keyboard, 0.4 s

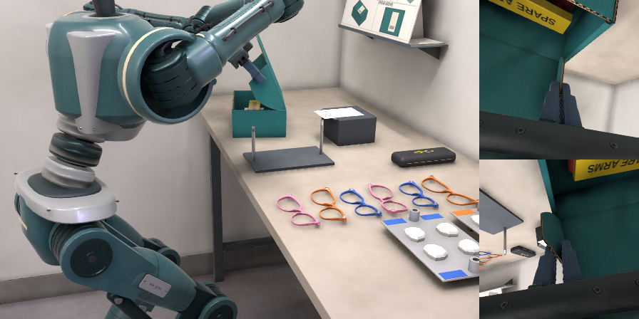R 52 312 1419, 68 73 6, -5 -4 100, 10. L 33 327 1630, 80 59 9, -16 6 99, 3. Base. Camera 484, 0 36 93, 100 1 0

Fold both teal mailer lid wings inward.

R> d9 r10 w5 e1 l2 x9 L> d16 r35 w6 k1 q1 j9 x3
